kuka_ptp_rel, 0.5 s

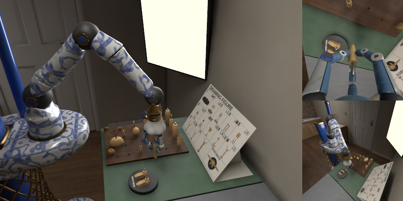R joints 16 38 -1 103 1 38 -6, 510 -138 138, 1 0 -100, 98 -21 1, 19, tips 0 -16 146, 14 8 146, -18 10 146. Torso joints 588. Base. Camera 332 -933 828, 18 85 -49, 98 -21 -2

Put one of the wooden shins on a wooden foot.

PTP_REL {A1 10.58, A2 -4.18, A3 -0.19, A4 4.59, A5 0.08, A6 -0.43, A7 -10.87}
GRIP(4.2)
